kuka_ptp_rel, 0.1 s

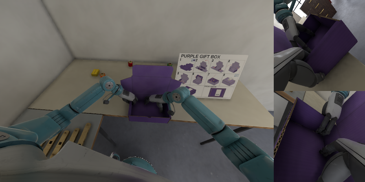R joints 51 17 -58 87 58 -63 -23, 480 10 797, 0 1 -100, 29 96 1, 96, tips 16 -9 123, 21 105 125, 4 109 125. L joints 28 34 -28 105 61 -73 -47, 461 171 801, 13 5 -99, -24 97 1, 3, tips 16 -50 121, 21 -68 124, 4 -68 123. Torso joints 283. Base. Head 17 50. Camera 151 22 1334, 61 19 -77, 30 -96 0

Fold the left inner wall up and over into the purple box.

R: PTP_REL {A1 1.35, A2 -2.24, A3 -0.13, A4 -3.46, A5 -0.21, A6 0.34, A7 -0.56}
L: PTP_REL {A1 1.31, A2 0.11, A3 0.35, A4 -2.55, A5 1.34, A6 -0.11, A7 -1.99}
L: GRIP(0.4)
